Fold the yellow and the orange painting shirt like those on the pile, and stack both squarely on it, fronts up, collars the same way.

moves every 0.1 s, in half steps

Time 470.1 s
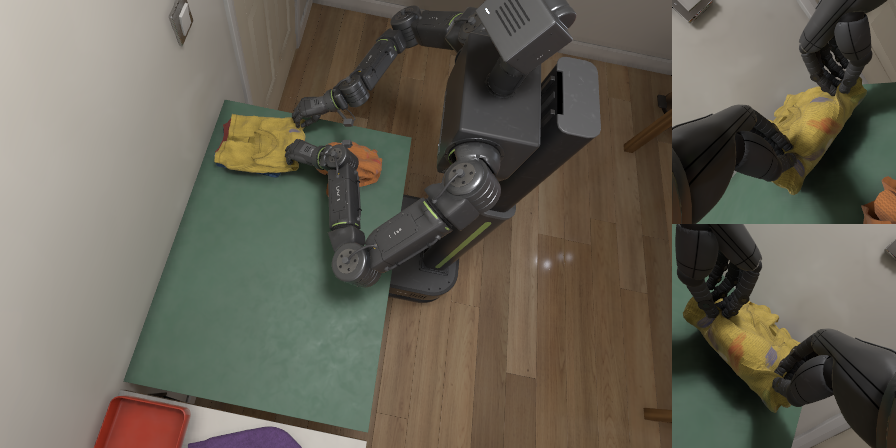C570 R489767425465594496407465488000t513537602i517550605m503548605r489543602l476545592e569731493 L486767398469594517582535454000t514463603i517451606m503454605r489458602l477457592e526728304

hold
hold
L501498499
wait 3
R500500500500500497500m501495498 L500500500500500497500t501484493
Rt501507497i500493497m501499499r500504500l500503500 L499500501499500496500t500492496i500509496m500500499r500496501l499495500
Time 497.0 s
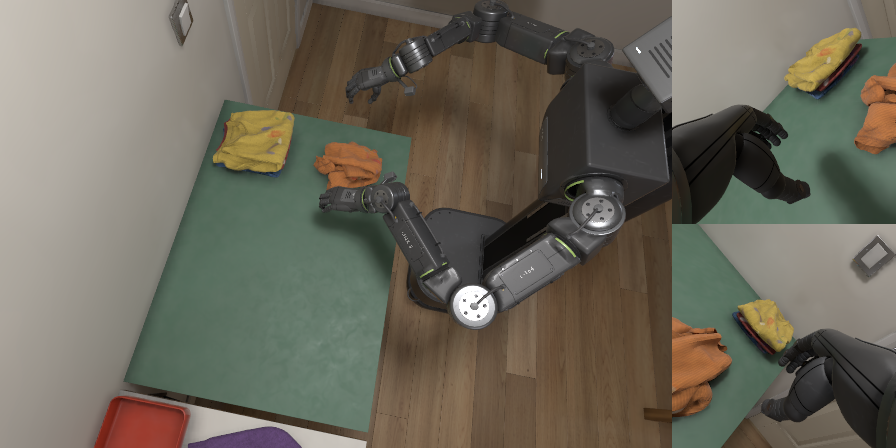C570 R531740430485599499401485492043t513511604i518567605m503567605r489568602l477569592e620710480 L516749353489599504594511467055t513495605i517427606m503428606r489426602l478430593e583708279

R475530464502490487500 L499504591496522490500t500493500i500503500m500502500
R473532462502490487500 L500504598496524490500t500498500m500501500l499496499
R472532461502490487500 L499504599495524491500t500494500i500504500m500502499l499497499
R473530465502490487500 L500502592496522493500t500501500i500501500m500500499e467496582
R476526468502492490500 L499502582496518493500e473492574
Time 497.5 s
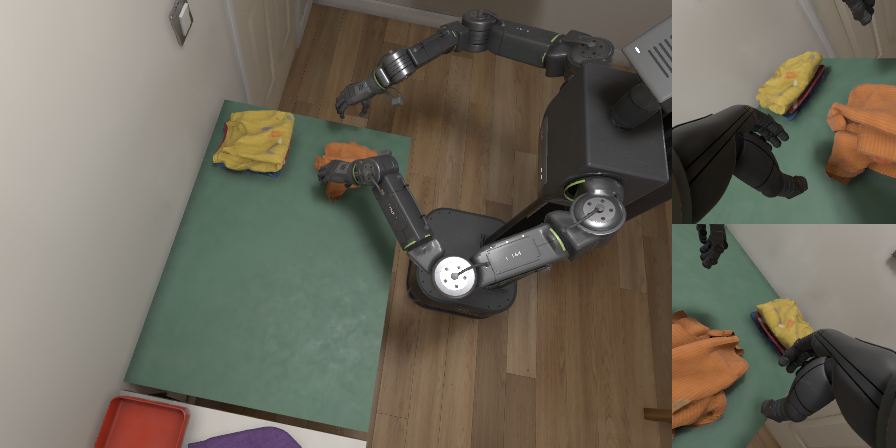C570 R525747422496600499401495484044t513511604i518568605m503568605r489568602l477569592e611711471 L516750373497600501588503452046t513489605i517430605m503430605r489429602l477430593e575708295

R483520475502494493500 L501500564497514494500m500499500
R488514481502496496500 L501500545499510496500
L502500526499506499500
R500502494501498499500 L502500511500504500500
hold
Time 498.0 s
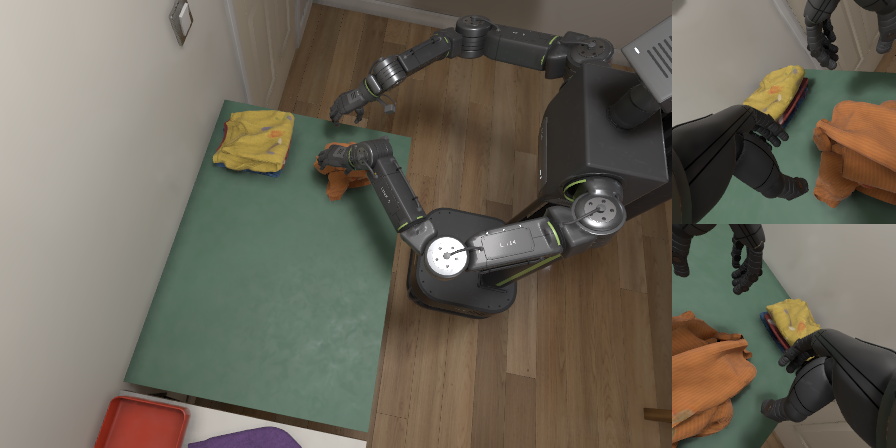C570 R522751419499600500402499481044t513511604i518568605m503568605r489568602l477569592e608712467 L515751382500600500584500446049t513491605i517430605m503429605r489429602l477430593e573707303

hold
hold
R499498490t500495500i500505500m500505500r500505500l500506500 L500496489
R498498477500502500500t500489500i500511500m500511500r500511500l501507499 L495496474501500501500
R495498459500504500500t500488500i500512500m500512500r500512500l501508498 L489492453503502503500
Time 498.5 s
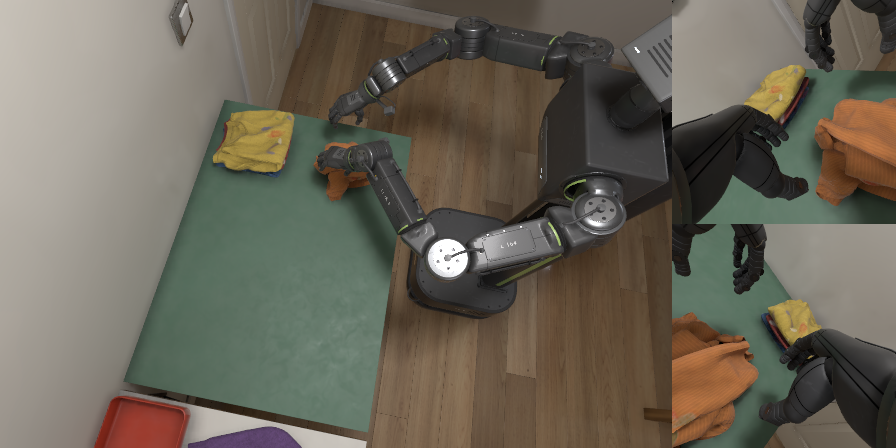C570 R522751417500600500402500481058t512504605i518575605m503575605r489576602l477575591e607712466 L515750380500600500584500445049t513491605i517430605m503429605r489429602l477430593e573707302

R493498442500506500500 L483492431503502503500
R491498425500508500500 L480488413503502506500
R490498415500510500500l500501500 L476486400503504506500
R488498410500510500500e462494432 L475484393504504507500
R488498410499510501500l500501500 L475484390505504506500
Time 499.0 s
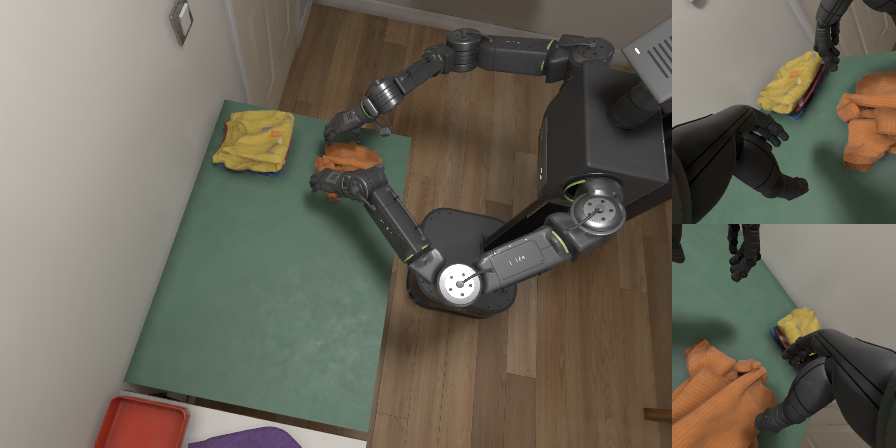C570 R519751401500600500401500487069t512498604i518580605m503580605r489581602l477579590e601712455 L509748361496600503582505443049t513491605i517430605m503429605r489429602l477430593e577706289

R489498417499510501500l499502499 L476482394505504506500
R492498426499510501500 L479482400504504504500e528480442
R493504439500510500500 L483480407503506506500
R494514449501510501500l500502499 L485480413503506506500
R495528453501510501500 L487480412504506507500
